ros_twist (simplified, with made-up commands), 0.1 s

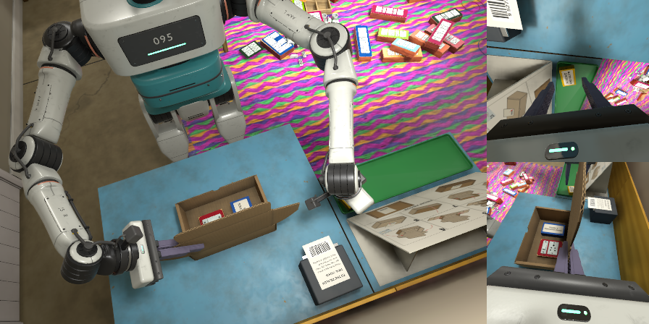R 605 -75 163, -4 70 -72, 100 3 -3, 2. L 587 355 79, -11 35 -93, -96 -28 0, 71. Base. Camera 811 48 917, -45 6 -89, 30 95 -9

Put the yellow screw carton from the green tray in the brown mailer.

right_twist: {linear: {x: 0.000, y: 0.000, z: 0.000}, angular: {x: 0.00, y: 0.00, z: 0.00}}
right_gripper: {position: 0.003}
left_twist: {linear: {x: -0.012, y: 0.039, z: -0.090}, angular: {x: 0.00, y: 0.00, z: 0.00}}
left_gripper: {position: 0.066}
cmd_vel: {linear: {x: 0.000, y: 0.000}, angular: {z: 0.00}}
